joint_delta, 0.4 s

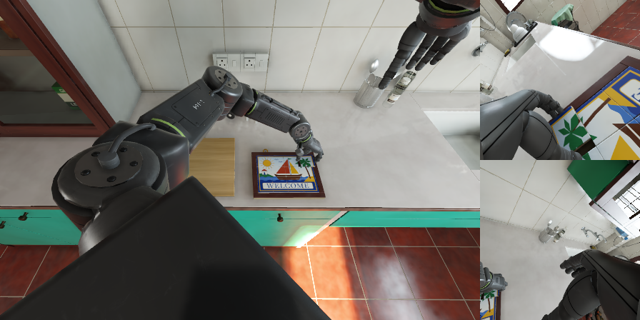R joints 137 -1 -116 80 105 -67 76, 530 93 467, 0 0 -100, 100 0 0, 81, tips 13 -10 103, 18 89 104, 3 90 105, -11 90 102, -24 88 86. L joints 76 35 -114 68 97 -24 -11, 600 183 35, -5 5 -100, -75 66 7, 60, tips 13 -3 104, 20 -76 105, 6 -76 105, -8 -34 54, -19 -34 47. Torso joints 812. Base. Head 46 55. Camera 105 53 658, 40 41 -82, 72 -70 0

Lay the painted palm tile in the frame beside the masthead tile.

R500500500499501499498500 L515520473531497517513501t499500500i500500500m500500500r500500502l501501502 T499 B500500500
